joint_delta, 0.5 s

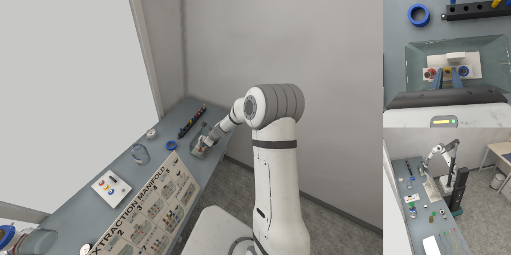R joints -37 39 110 55 25 -104, 461 396 76, 0 42 -91, 100 2 1, 20. Torso joints 523. Base. Head 33 46. Camera -8 193 755, 59 37 -72, 54 -84 0

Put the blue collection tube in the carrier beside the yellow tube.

R496463494431525580500 B500500500
